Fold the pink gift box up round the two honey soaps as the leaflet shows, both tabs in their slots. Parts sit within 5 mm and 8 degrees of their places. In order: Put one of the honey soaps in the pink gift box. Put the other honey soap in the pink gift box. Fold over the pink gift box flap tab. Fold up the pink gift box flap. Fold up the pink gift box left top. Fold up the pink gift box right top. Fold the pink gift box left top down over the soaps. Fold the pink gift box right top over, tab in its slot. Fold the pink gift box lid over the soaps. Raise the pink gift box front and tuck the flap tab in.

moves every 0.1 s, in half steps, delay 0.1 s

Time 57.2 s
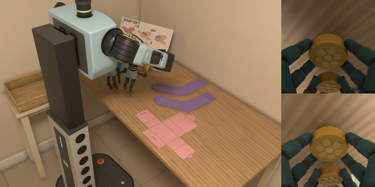C537 R487742590483599503481500402045t519471631i519532631m481528631r481475630e531659527 L467742594516599496519501598045t519530631i519470631m481472630r481527631e395659628

hold
hold
hold
hold
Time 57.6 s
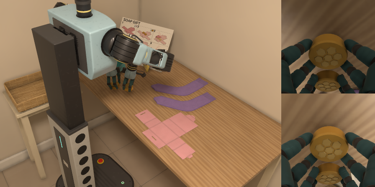C537 R487742590483598503481500402045t519471631i519532631m481528631r481475630e531659527 L467743594517599496519501598045t519530631i519470631m481472630r481527631e394659628

B500497494
B501493483
B501487470
L505498495 B501481459
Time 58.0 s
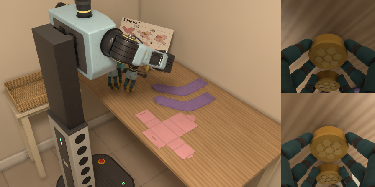C537 R492742587483599504477500403045t519471631i519532631m481528631r481475630e533659520 L472743591517598495523501597045t519530631i519470631m481472630r481527631e402659628

B501476448
B502473439
B502470431
B502467425
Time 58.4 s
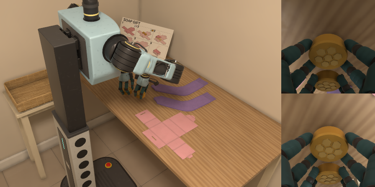C537 R509742571484598506463500407045t519471631i519532631m481528631r481475630e539659503 L489742578516599493537501593045t519530631i519470631m481472630r481527631e421660626

B501465421
B501464419
B501464420
B502465422
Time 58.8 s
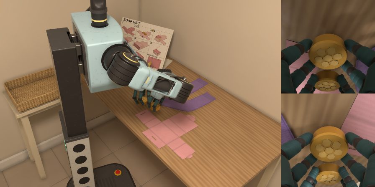C537 R529742542485598510443500418045t519471631i519532631m481528631r481475630e543659470 L512743554514599490557501582045t519530631i519470631m481472630r481527631e456659616

B501467427
B501470433
B501474441
B502479450
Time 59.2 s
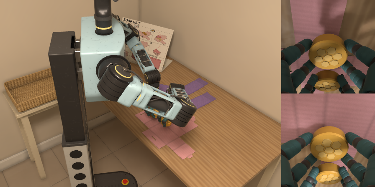C537 R542742509488598513426500433045t519471631i519532631m481528631r481475630e539659432 L529742525511599487574500567045t519530631i519470631m481472630r481527631e491659595

B501483462
R498500501 B501488474
B501494486
hold
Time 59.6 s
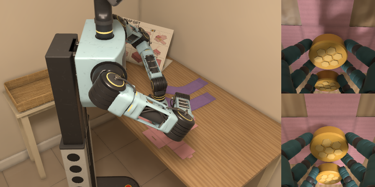C537 R545742497489598514420500440045t519471631i519532631m481528631r481475630e536659420 L533742513510599487579500561045t519530631i519470631m481472630r481527631e502659587

hold
hold
hold
hold
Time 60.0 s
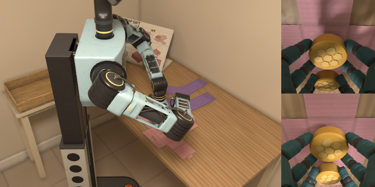C537 R545743497489598514420500440045t519471631i519532631m481528631r481475630e536659420 L533743514510599486579501561045t519530631i519470631m481472630r481527631e502659587

R497500497 L499500496
R492512498 L498512491
R487524501 L497524487
R485530501 L495530485
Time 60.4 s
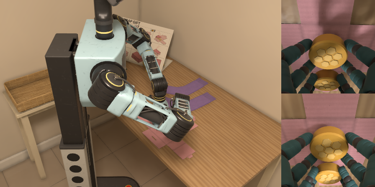C537 R545744497489598514420500440045t519471631i519532631m481528631r481475630e535660421 L533744513510599486579500561045t519530631i519470631m481472630r481527631e502660587

R488530499 L495530487
R490526498 L496526491
R494522499 L497522495
R499514498 L499514498
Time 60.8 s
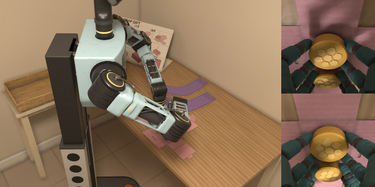C537 R543749497489598514420500440045t519471631i519532631m481528631r481475630e533663422 L533749511510599486579501561045t519530631i519470631m481472630r481527631e503663583

Rt500508498i501489498m501492498r501507498 Lt500494499i500510498m500506499r500493499
Rt500503500i500496500m500497500r500502500 Lt500498500i500504500m500502500r500498500
Rt500499500i500501500m500501500r500499500 Lt500501500i500499500m500499500r500501500
Rt500497500i500503500m500503500r500497500 Lt500503500i500497500m500497500r500503500
Rt500495500i500505500m500505500r500495500 Lt500505500i500495500m500495500r500505500
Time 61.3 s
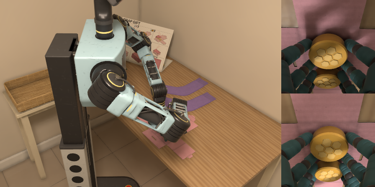C537 R543750497489598514420500440047t519470631i519533631m481529631r481474631e533663423 L533750511510599486579501561047t519531631i519469631m481471631r481528631e503664583

Rt500487500i500512500m500514500r500484500 Lt500512500i500489500m500486500r500514500
Rt500490500i500510500m500512500r500486500 Lt500509500i500491500m500488500r500512500
Ri500504500m500508500 Lt500505500i500494500m500492500r500509500
Rr500496500 Lm500497500
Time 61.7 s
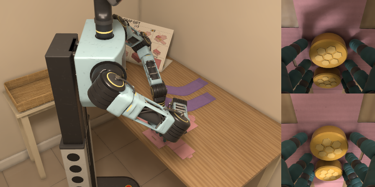C537 R543750497489598514420500440068t519459631i519543631m481540631r481461631e533663423 L533750511510599486579501561066t519542631i519459631m481460631r481540631e503664583

Lr500501500
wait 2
Rt500494500i500505500m500507500r500494500 L498494500
Rt500482500i500517500m500518500r500482500 L495472503
Rt500482500i500521500m500521500r500479500 L494450509t500494500i500506500m500506500r500494500
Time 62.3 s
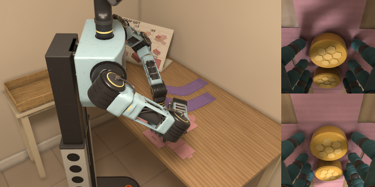C537 R543750497489598514420500440073t519455631i519544631m481544631r481456631e533663423 L533750511510599486579501561067t519542631i519459631m481459631r481541631e502663584

R496500499493500494500t500485500 L499444531t500488500i500512500m500512500r500488500
R496502501484500488500i500509499 L509454549500498500500t500488500m500512500r500488500
R496502501479500483500 L530472556499494504500t500488500i500512500m500512500r500488500
R498502501477500482500 L552484549497488505500t500488500i500512500m500512500r500488500
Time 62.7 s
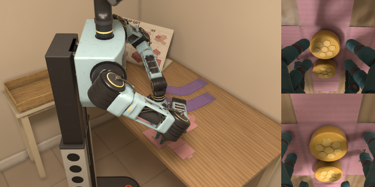C537 R543751497493599509420500440109t519437631i519563631m481563631r481437631e533662426 L533741517510599486579500561046t519531631i519468631m481469631r481532631e500657590

R498504501 L570494537496484507500t500488500i500513500m500512500r500488500
R498508500491500494500 L578500526496482507500t500488500i500513500m500512500r500488500
R499510498 L581502523496482507500t500498500i500504499m500503499r500497499
R499510498 L581502521494482507500t500495498i500509497m500509497r500491497
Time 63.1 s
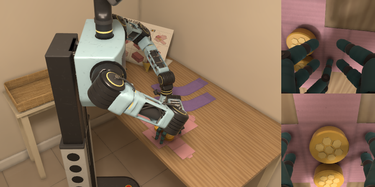C537 R543752498500600500420500440110t519437631i519563631m481563631r481437631e532662430 L545741524507599485573506568019t519517631i519482631m481482631r481519631e503655589

R499512498 L579502522494482507500t500499500i500502500m500501500r500498500
R497512497 L579504522496482507500t500495499i500507498m500506499r500494499
R497512497 L581504521496484507500t500494498i500509497m500508497r500492497
Rt499501500 L583504521497484505500t500501500i500501500m500500501r500500501
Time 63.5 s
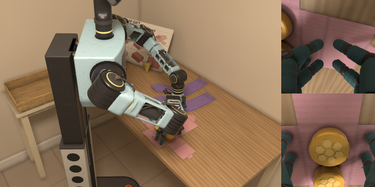C537 R543753498500600500420500440111t519436631i519564631m481564631r481437631e532662431 L557741527504598482566511575012t519515630i519486630m481485630r481515630e506655587

Ri500499501 L581504521497482505500t500499500i500503500m500503500r500497500
Rr500501501 L581504523497482505500t500502502i500497502m500497502r500503502
Rt499501500 L579504522497486505500t500497500i500503499m500504499r500496499
Ri500498501m500499501 L579506522497490503500t500502501i500497501m500498501r500502501
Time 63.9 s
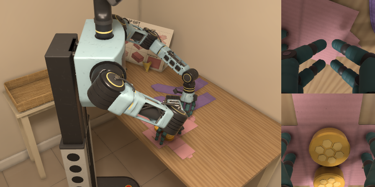C537 R543753498500600500420500440111t519436631i519564631m481564631r481437631e532663431 L573743531501598480556516581007t519513630i519490630m481488630r481512630e514658579

Rm500498501 L572510519t500501500i500496501r500502501
L560516516t500502501
L539524509
Ri500497501 L519528504
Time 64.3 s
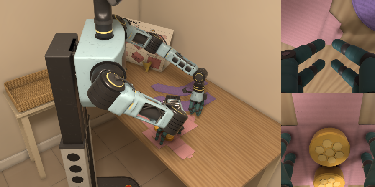C537 R543753498500600500420500440111t518437631i519564631m481564631r481436631e532663431 L585745535500598478553518583011t519514631i519487631m481487631r481513631e520659570

L506528501
L500526500
L500520500
Rm500498501 L498514500
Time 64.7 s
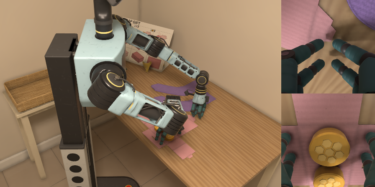C537 R543753498500600500420500440111t518436631i519564631m481564631r481436631e532663431 L587749535501598479553518583012t519514631i519486631m481487631r481513631e521661567

Rt500501501r500502501 L498508500
Ri500497500
Rt500502501m500497500
hold
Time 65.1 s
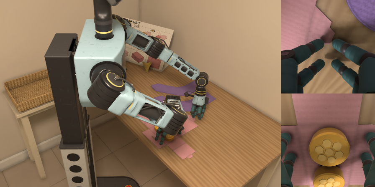C537 R543753498500600500420500440111t519436631i519563631m481563631r481436631e532663431 L587751535501598479554517583011t519514631i519486631m481487631r481513631e521662566

Ri500497501
Rt499502501 L496502499502500499500
L491502494507500496500e500492510
Rm500498502 L486502491514500491500e496492519
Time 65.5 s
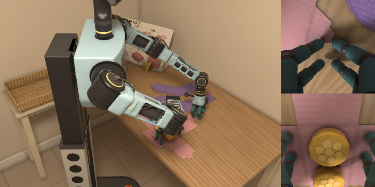C537 R543753498500600500420500440111t519436631i519564630m481563630r481436631e532663431 L587751535502598481554515583011t519514631i519486631m481487631r481513631e521661566

Rr500503501 L481502485515500489500e493492521
Rm500497502 L479502485512500491500
Ri500496502 L482500488512500493500t500501500
Rr500503500 L488500491512500494500
